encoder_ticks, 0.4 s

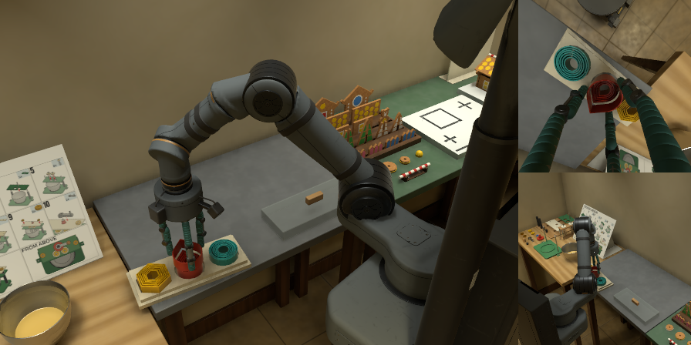R joints 6 -47 34 98 -15 56 -40, 509 234 71, 0 0 -100, -91 42 0, 68. Torso joints 722. Base. Camera -233 677 944, 59 -53 -61, -68 -73 -2
2120,1515,2436,3166,1882,2681,1594,68,722,0,0,2048

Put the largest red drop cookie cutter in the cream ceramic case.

2126,1510,2460,3177,1895,2640,1607,66,722,0,0,2048
